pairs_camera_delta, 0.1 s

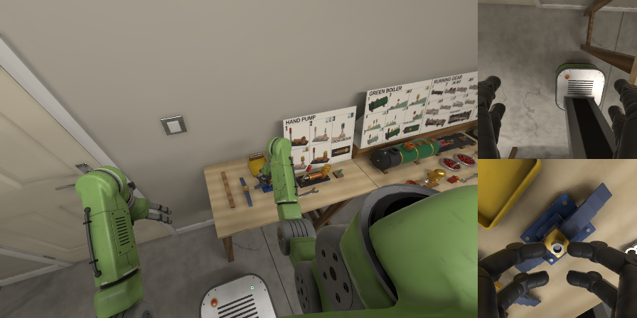R 152 118 843, 0 64 77, 91 32 -27, 20, tips 19 -18 130, 18 18 130, -18 18 130, -18 -18 131. L -322 223 598, 0 64 77, 95 -23 19, 126, tips 18 74 147, 18 -74 147, -18 -74 147, -18 74 147. Base. Camera 776, 0 -64 -77

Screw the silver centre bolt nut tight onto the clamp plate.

R: position x=+9 y=+2 z=-1 rotation rx=+0.0 ry=-18.2 rz=-21.9 grip=+1 thumb thumb_x=+0 thumb_y=+0 thumb_z=+0 index index_x=+0 index_y=+0 index_z=+0 middle middle_x=+0 middle_y=+0 middle_z=+0 ring ring_x=+0 ring_y=+1 ring_z=+0 | L: position x=+0 y=+0 z=+0 rotation rx=+0.1 ry=+0.0 rz=+0.0 | base forward=+0 left=+0 turn_left=+0.0
